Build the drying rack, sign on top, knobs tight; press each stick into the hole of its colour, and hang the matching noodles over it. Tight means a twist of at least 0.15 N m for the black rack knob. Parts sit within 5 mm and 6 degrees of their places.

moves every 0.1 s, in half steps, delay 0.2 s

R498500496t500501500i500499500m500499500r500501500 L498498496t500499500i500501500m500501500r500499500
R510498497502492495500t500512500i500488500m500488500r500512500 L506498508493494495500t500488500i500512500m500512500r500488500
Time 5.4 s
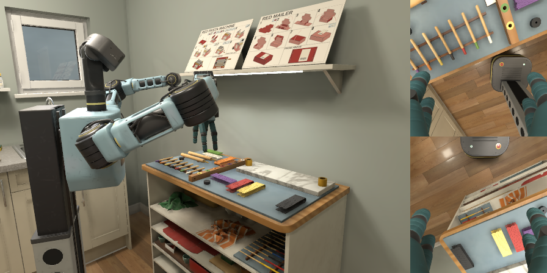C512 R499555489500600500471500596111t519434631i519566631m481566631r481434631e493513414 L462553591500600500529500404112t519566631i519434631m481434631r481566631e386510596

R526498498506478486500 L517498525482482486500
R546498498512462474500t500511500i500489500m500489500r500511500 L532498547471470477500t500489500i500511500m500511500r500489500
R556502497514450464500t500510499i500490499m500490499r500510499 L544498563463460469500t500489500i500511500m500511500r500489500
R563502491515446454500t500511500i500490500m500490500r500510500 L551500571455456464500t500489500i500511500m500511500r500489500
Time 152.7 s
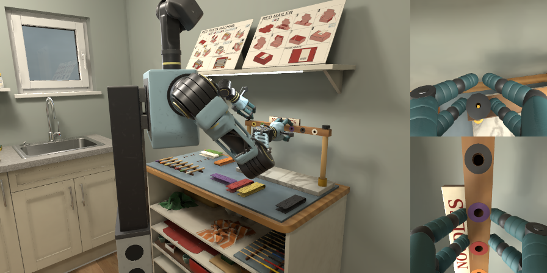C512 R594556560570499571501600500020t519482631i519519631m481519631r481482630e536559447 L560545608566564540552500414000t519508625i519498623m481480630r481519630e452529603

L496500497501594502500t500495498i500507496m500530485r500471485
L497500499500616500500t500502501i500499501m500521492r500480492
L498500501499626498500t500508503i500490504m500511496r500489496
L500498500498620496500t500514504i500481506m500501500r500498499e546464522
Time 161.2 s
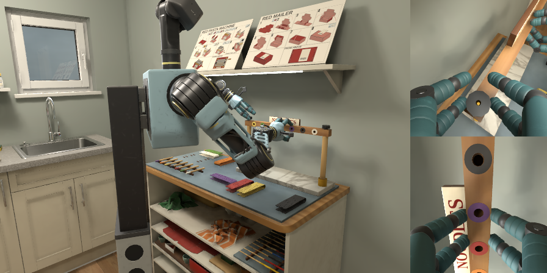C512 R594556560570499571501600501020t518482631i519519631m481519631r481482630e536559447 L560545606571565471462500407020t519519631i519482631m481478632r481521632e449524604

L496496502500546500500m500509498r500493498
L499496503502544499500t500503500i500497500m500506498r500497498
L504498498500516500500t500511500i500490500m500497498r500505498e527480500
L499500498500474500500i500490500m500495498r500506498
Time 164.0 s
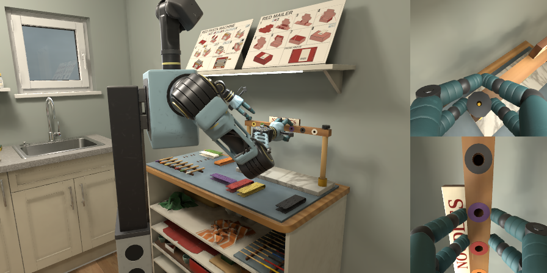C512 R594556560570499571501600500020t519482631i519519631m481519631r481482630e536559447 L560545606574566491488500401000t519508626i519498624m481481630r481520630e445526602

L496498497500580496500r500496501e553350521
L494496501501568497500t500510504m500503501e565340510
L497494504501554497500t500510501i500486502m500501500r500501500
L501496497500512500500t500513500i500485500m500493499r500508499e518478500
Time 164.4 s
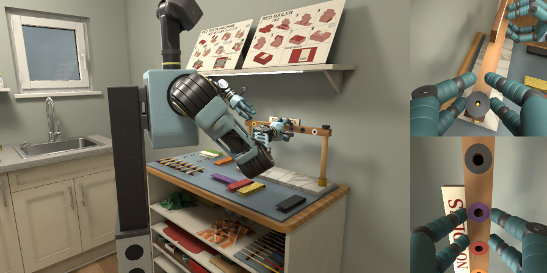C512 R594556560570499571501600500020t519482631i519519631m481519631r481482630e536559447 L559545606561565454440499420017t519517631i519485630m481478632r481521632e453505606

L501500493500464500500i500488500m500491499r500509499
L501500493500422500500t500506500m500491499r500508499
L504496494501398497500i500497500m500496499r500503499
L504492500503382496500
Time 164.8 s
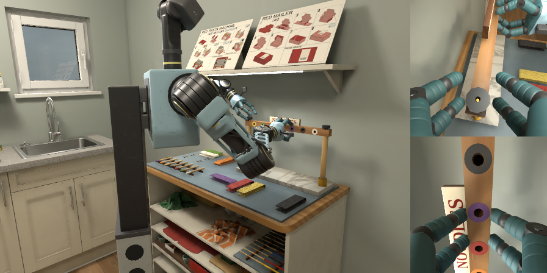C512 R594556560570499571501600500020t519482631i519519631m481519631r481482630e536559447 L559546606564566460448499415042t519530631i519471631m481471632r481529631e450514605

L503494505504370498500m500501500r500499500
L501492502503374496500t500498500i500503500m500504500r500497500
L500492500502386495500t500491498i500514497m500515497r500486497
L500494500502414495500t500491500i500509500m500509500r500491500
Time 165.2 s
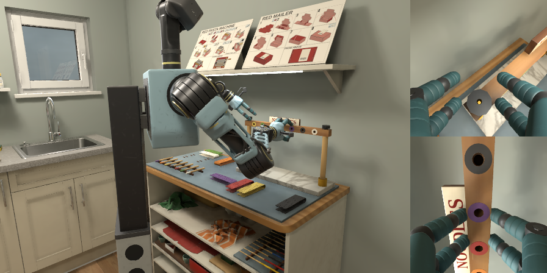C512 R594556560570499571501600500020t519482631i519519631m481519631r481482630e536559447 L560545607574566514519500402042t519529631i519471631m481471631r481529631e445525602

L500496500501450497500t500495499i500507499m500508499r500493499
Lt500486496i500520493m500522492r500478492
Lt500476488i500535480m500538478r500462479
L497498499500508500500t500473485i500539473m500544470r500456471
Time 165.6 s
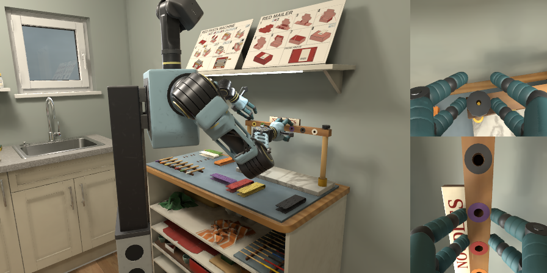C512 R594556560570499571501600500020t519482631i519519631m481519631r481482630e536559447 L560545608564565541554500416021t519520630i519482629m481479631r481522630e450513605

L499498498500522500500t500485491i500523484m500540474r500459474
L499498498500546500500t500493496i500511493m500534480r500464480e463570485
L499500498501576502500t500499500i500503499m500526488r500472487
L498500496501600502500t500505503i500494503m500517494r500481493
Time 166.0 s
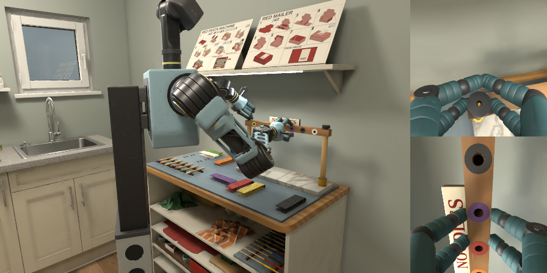C512 R594556560570499571501600500020t519482631i519519631m481519631r481482630e536559447 L560545608568565533544500410000t519508625i519498622m481481630r481521630e448519604

L499500498500616500500t500511504i500486506m500508498r500491497
L501500497498618496500t500515505i500479507m500499500r500499500
L503500496498610496500t500505502i500492503m500510497r500488497
L498498496498598496500t500490496i500513493m500525489r500474489
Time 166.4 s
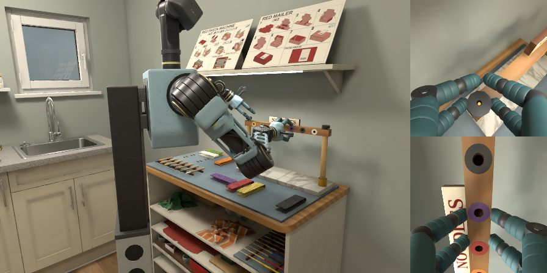C512 R594556560570499571501600500020t519482631i519519631m481519631r481482630e536559447 L559545606574566486481500402014t519518629i519488627m481480630r481522630e445524603

L496494502501582497500t500475487i500534479m500540476r500460476e570346515
L497492504501562497500t500476486i500534476m500543472r500459472
L500494500501520497500t500489493i500517488m500536479r500465479
L496496497500474500500t500506503i500494503m500515494r500485494
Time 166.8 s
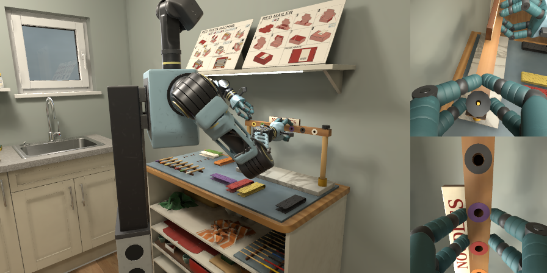C512 R594556560570499571501600501020t519482631i519519631m481519631r481482630e536559447 L559545606557565450435500424000t519508624i519499621m481480630r481519630e456502606

L498498492500432500500t500520506i500474509m500495500r500505500e428648491
L501496493500404500500t500522507i500470510m500490501r500510501e430668476
L501496502502384499500m500490501r500511501
L501494506502370499500t500507501i500487503m500491501
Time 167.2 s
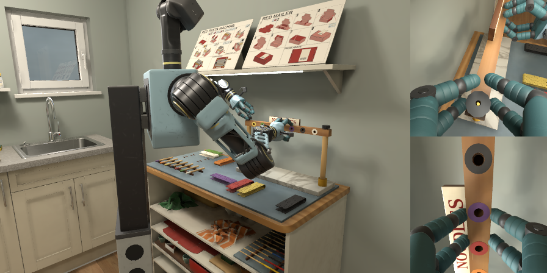C512 R594556560570499571501600500020t519482631i519519631m481519631r481482630e536559447 L559546605568566468458499409025t519524630i519482628m481476630r481522630e448519604

L502492504503368496500m500497501r500503501
L502490499502382495500i500499500
L501490497504406494500t500499500m500502500r500499500
L499492498502442495500
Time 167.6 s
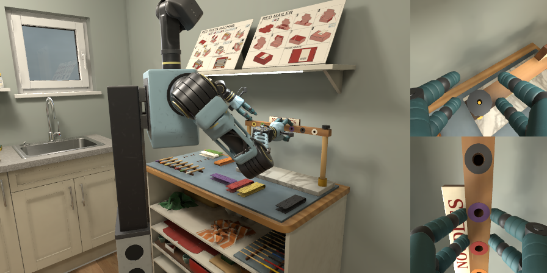C512 R594556560570499571501600500020t519482631i519519631m481519631r481482630e536559447 L559545608571566524532500405044t519531631i519470631m481469631r481530631e446522603

hold
Lt500499500i500501500
hold
L499500498
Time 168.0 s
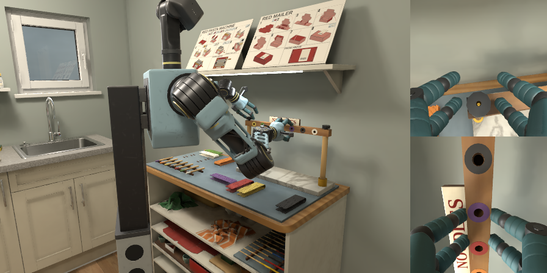C512 R594556560570499571501600500020t519482631i519519631m481519631r481482630e536559447 L559544608564564542555500416043t519530631i519470631m481471631r481529631e450513605

Lt500492500i500508500m500509500r500492500
L502502499t500498500i500503500m500504500r500497500
Lt500488497i500518495m500518495r500482495
Lt500495500i500505500m500506500r500495500
L501500497502506499500m500501500r500501500
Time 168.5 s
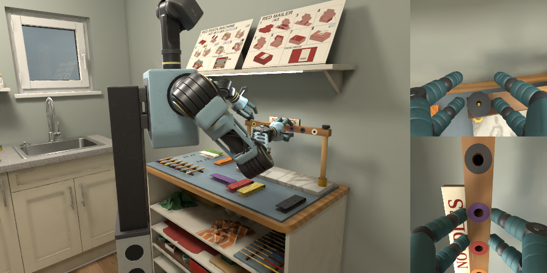C512 R594556560570499571501600500020t519482631i519519631m481519631r481482630e536559447 L559545608564565541554500416034t519525631i519475631m481476631r481525631e451512605

L501500497500520500500t500498502i500500502m500498501
L500500496500540500500t500493498i500511497m500514496r500486496
L498502496501570502500t500482491i500529486m500532485r500468486e458584478
L498500496500596500500t500475486i500537476m500542475r500458476
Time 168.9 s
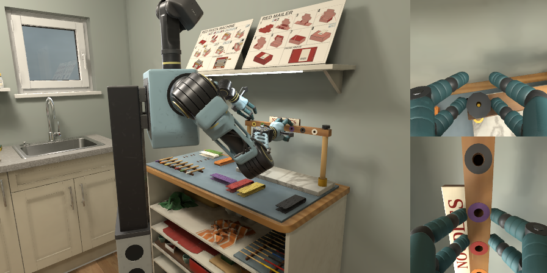C512 R594556560570499571501600500020t519482631i519519631m481519631r481482630e536559447 L560545608567565537549500413022t519519631i519481631m481477631r481524631e448518605

L497500499500614500500t500485492i500524485m500536480r500465481
L500500500499618498500t500496498i500508495m500528487r500472487
L502498499498610496500t500502502i500499501m500518493r500481493
L499500498498596496500t500509503i500490504m500509497r500491497
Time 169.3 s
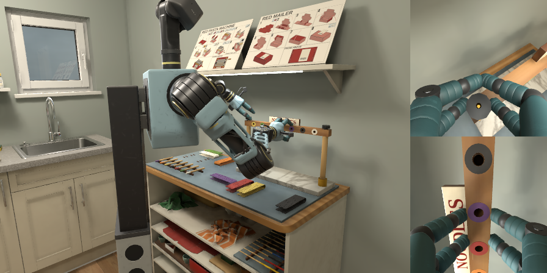C512 R594556560570499571501600500020t519482631i519519631m481519631r481482630e536559447 L560545606575566495494500400000t519508626i519498624m481481630r481521630e445525603

L496498502499582498500t500512504i500484505m500502499r500497499e564348517
L496496504501568497500t500508503i500488504m500506499r500495499
L500496500501536497500t500504501
L501498497500486500500t500504501i500493502m500501500r500499500
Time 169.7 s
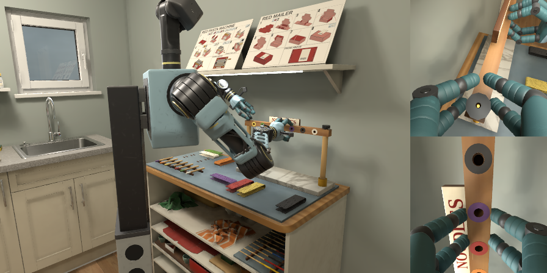C512 R594556560570499571501600500020t519482631i519519631m481519631r481482630e536559447 L559545606561565455441499419013t519517629i519488628m481479630r481522631e455504606

L500500496501438502500t500509501i500489502m500494500r500505500e437634493
L501500493501406502500t500510501i500487502m500492500r500507500
L503496501502388499500m500492500r500507500
L501494506502376499500t500503500m500494500
